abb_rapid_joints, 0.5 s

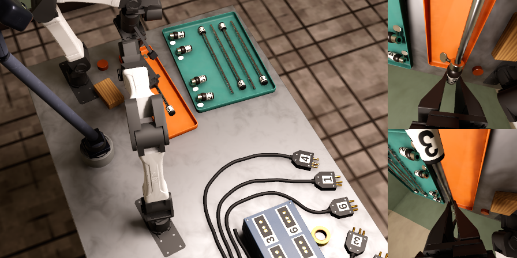R joints 73 10 106 27 106 -27, 244 85 924, 43 48 -76, -88 4 -47, 9. L joints 17 -15 122 77 108 105, 255 255 918, 3 31 -95, -100 3 -2, 22. Camera -216 -974 2376, 28 49 -83, 88 -48 1
T_ROB_R: MoveAbsJ [73.5,9.8,106.1,26.6,106.0,-27.2], vmax, fine, tool0;
T_ROB_R: g_MoveTo 8.9;
T_ROB_L: MoveAbsJ [16.5,-15.1,121.8,76.8,108.0,105.4], vmax, fine, tool0;
T_ROB_L: g_MoveTo 22.3;

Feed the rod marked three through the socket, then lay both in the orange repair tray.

T_ROB_R: MoveAbsJ [73.9,13.2,101.9,27.5,106.0,-26.7], vmax, fine, tool0;
T_ROB_R: g_MoveTo 0.0;
T_ROB_L: MoveAbsJ [16.5,-15.1,121.8,76.8,108.1,105.4], vmax, fine, tool0;
T_ROB_L: g_MoveTo 12.3;
